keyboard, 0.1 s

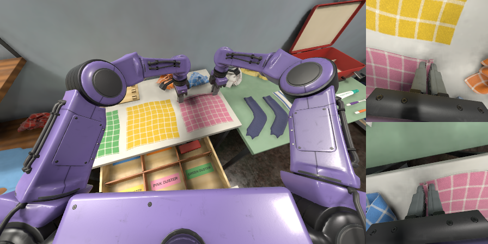R 185 519 530, 0 100 1, 29 0 -96, 11. L -14 519 472, 0 100 0, -29 0 96, 10. Base. Camera 650, 0 85 53, 100 0 0

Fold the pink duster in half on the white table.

R> s1 x4 L> s1 x3
